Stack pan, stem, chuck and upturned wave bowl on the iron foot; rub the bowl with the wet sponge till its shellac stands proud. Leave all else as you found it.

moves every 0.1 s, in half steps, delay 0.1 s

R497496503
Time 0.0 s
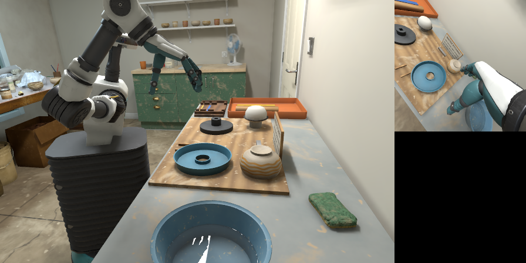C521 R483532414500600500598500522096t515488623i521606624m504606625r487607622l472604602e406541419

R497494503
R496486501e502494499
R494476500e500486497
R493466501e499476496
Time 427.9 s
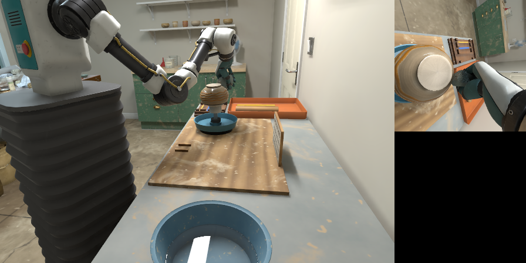C521 R532555527540592496463520591000t515547621i523558625m504557625r488553621l473555609e473543462

R528498431500542500500
R518502435500540503500
R508506488498508507500
R502508551496472511500
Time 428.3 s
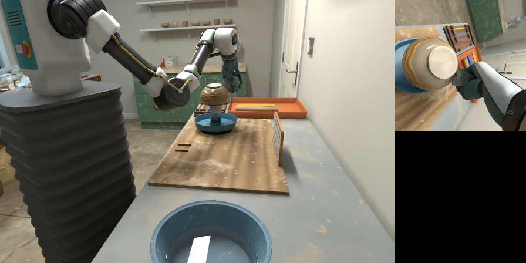C521 R536555515537592487484520597000t515547621i523558625m504557625r488553621l473555609e475544452

R481516582493454514500
R469526574492456515500
R498538520492488518500
R537544457493524519500
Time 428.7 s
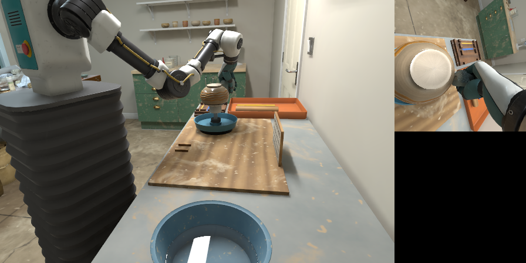C521 R534562529527596490457521588000t515547621i523558625m504557625r488553621l473555609e476538469

R541546412493542519500
R520544409494540518500
R499532477495510515500
R486518554495474512500
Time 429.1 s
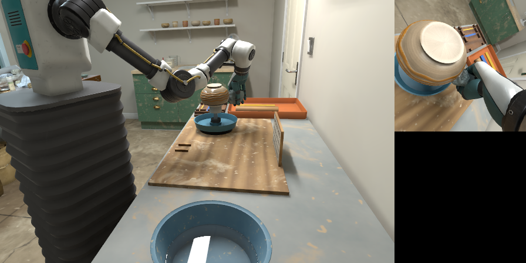C521 R540571514512598481476521595000t515547621i523558625m504557625r488553621l473555609e479539458

R460506592497452508500
R446500575497454505500
R480502514498488501500
R525500452500526500500
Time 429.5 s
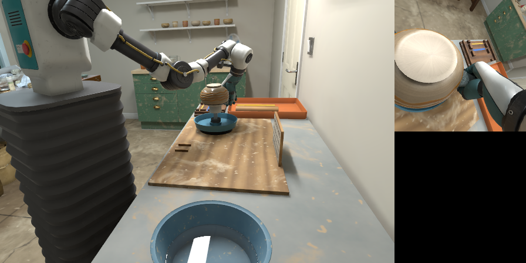C521 R533574529511598481451521584000t515547621i523558625m504557625r488553621l473555609e478533474

R536500413500544500500
R519498418502540499500
R501496483502508499500
R488492557500472497500
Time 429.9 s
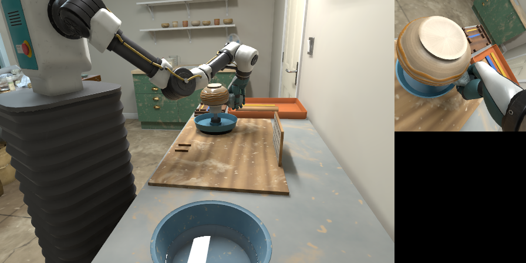C521 R538575515506598480471521593000t515547621i523558625m504557625r488553621l473555609e480537461

R466482595502454496500
R451476581502456493500
R489480518505488490500
R533482453507524489500
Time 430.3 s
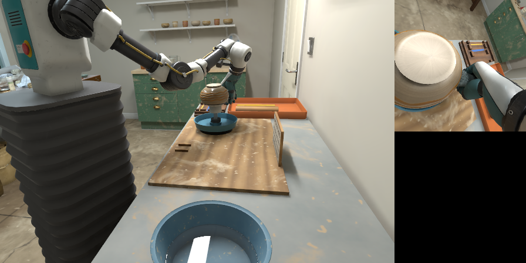C521 R533571530515598484450521584000t515547621i523558625m504557625r488553621l473555609e477534474

R545482411505544488500
R526474414505542488500
R501464486507508486500
R482456562507472486500
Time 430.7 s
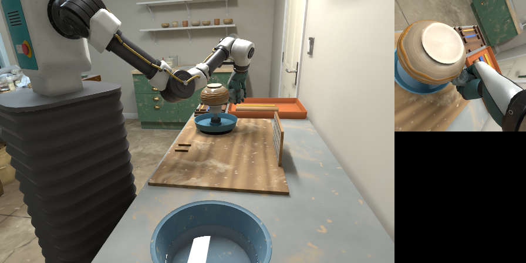C521 R540568515519597483474521594000t515547621i523558625m504557625r488553621l473555609e479539458

R456456590505456485500
R442462574505458485500
R456478538503472492500
R477490510502486499500
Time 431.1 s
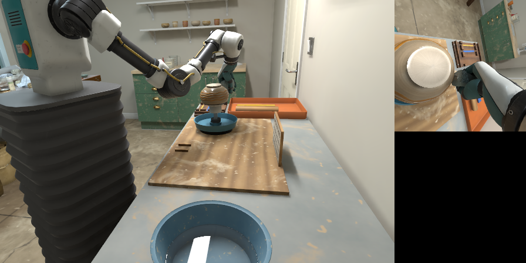C521 R532560531532595495451521584000t515547621i523558625m504557625r488553621l473555609e475538469

hold
R496498498
hold
hold
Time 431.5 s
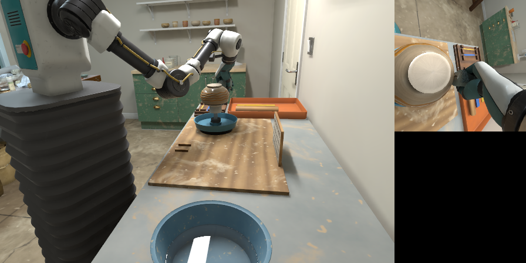C521 R531560531532595496448521583000t515547621i523558625m504557625r488553621l473555609e474539470

hold
R497496500
hold
R502494493502502499500
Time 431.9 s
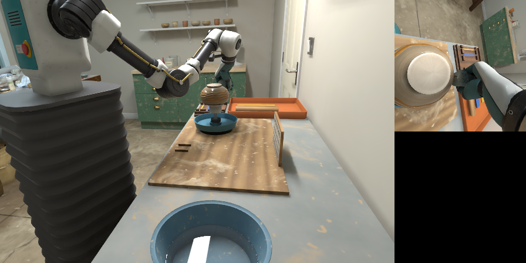C521 R531560532532595496448521583000t515547621i523558625m504557625r488553621l473555609e474539470

R518486469505518493500
R531478441505536488500
R526478423505546488500
R510482428505540490500
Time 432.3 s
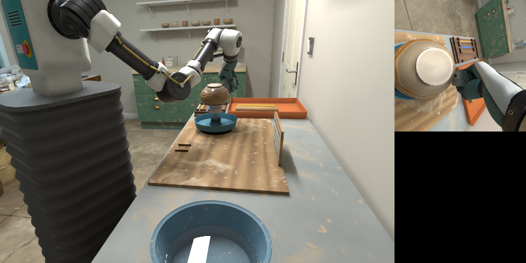C521 R536557521536593492468520593000t515547621i523558625m504557625r488553621l473555609e476542458

R491484484505506490500
R478484545503470492500
R460492571502452496500
R456500559499454498500
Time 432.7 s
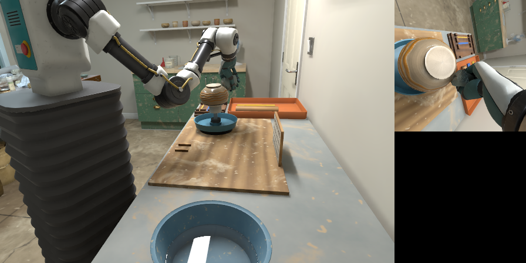C521 R533554525541591499459519589000t515547621i523558625m504557625r488553621l473555609e474543460

R488502513498488501500
R527498467500524503500
R539502435498542504500
R529506436497540505500
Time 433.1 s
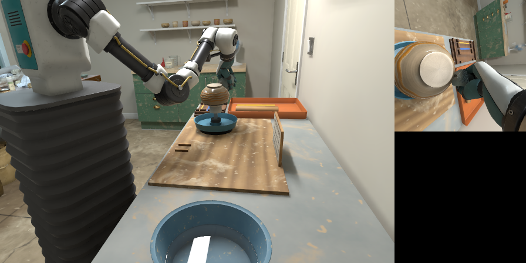C521 R534555524540592497461520590000t515547621i523558625m504557625r488553621l473555609e475543460

R509506489497508505500
R488500550498472504500
R462496575500454500500
R449496560500456497500
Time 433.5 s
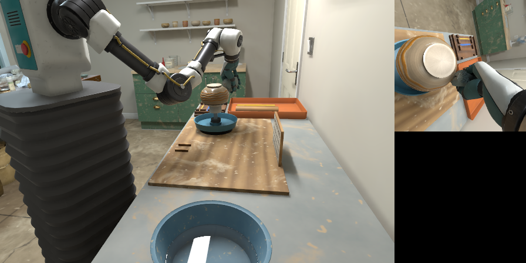C521 R535557525537593496459520589000t515547621i523558625m504557625r488553621l473555609e476541460

R479492510502488496500
R520488459503524495500
R533488427505544493500
R518490432505542493500
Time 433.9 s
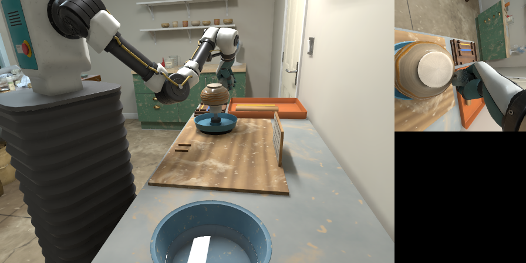C521 R534555525540592497459520589000t515547621i523558625m504557625r488553621l473555609e475542462

R498490486502508496500
R481492545499472498500
R462498569498454501500
R457506558497456503500
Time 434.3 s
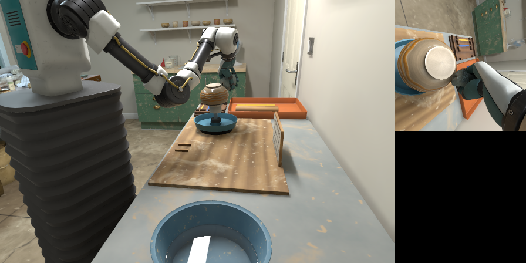C521 R533554524542591499458520589000t515547621i523558625m504557625r488553621l473555609e475543458

R495508512497488505500
R538510470495524510500
R555518435493544511500
R544530431493542514500
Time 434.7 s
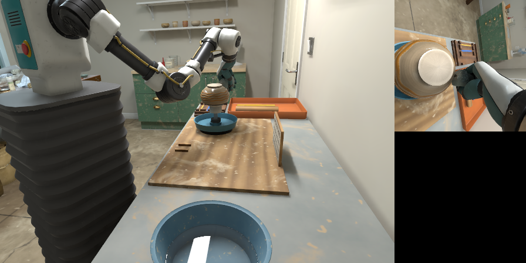C521 R535557525537593497456520588000t515547621i523558625m504557625r488553621l473555609e475541463

R520538483490510516500
R495538552490476519500
R462534585489456518500
R436532576489452515500
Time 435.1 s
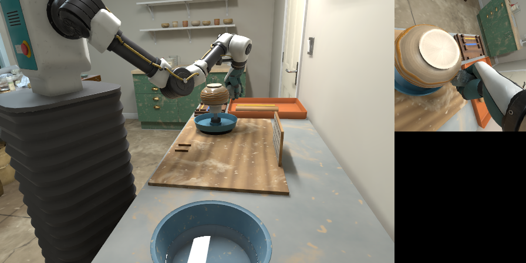C521 R537567527523597489450521584000t515547621i523558625m504557625r488553621l473555609e478535471

R467530523490480513500
R523524462493520511500
R544516420495542510500
R531512410497546508500
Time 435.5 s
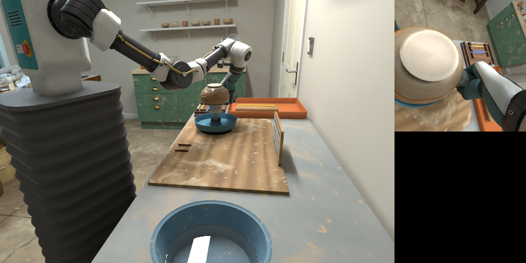C521 R535572527516597484449522583000t515547621i523558625m504557625r488553621l473555609e478533474

R505506466498516504500
R485500541500478500500
R458492583500456497500
R439488576500452497500
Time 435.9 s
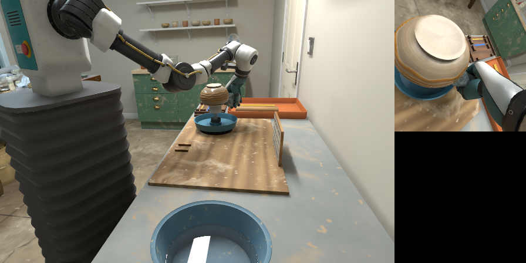C521 R536574524512598483450521584000t515547621i523558625m504557625r488553621l473555609e480533470

R473492523500482500500
R527494467502520499500
R551494425502542496500
R539490416505544493500
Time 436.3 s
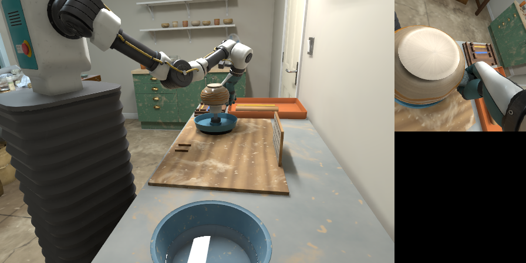C521 R535574527514598483447522582000t515547621i523558625m504557625r488553621l473555609e478532475

R512484471506516492500
R486478549505478490500
R458470589507456489500
R437464580508452488500
